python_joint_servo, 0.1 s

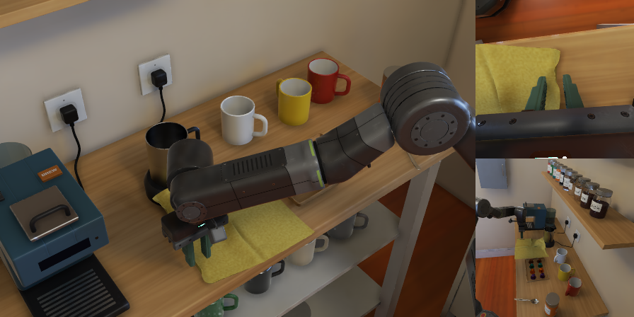R joints -103 59 47 0 74 59, -26 677 904, 0 0 -100, -69 73 0, 24. Torso joints 435. Camera -697 498 1774, 73 11 -67, 15 -99 -1
arm.servo_j([-1.792, 1.037, 0.814, 0.002, 1.292, 1.036])
arm.gripper.move(0.024)
torso.move(0.435)

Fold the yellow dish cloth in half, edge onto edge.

arm.servo_j([-1.793, 1.063, 0.828, -0.001, 1.252, 1.034])
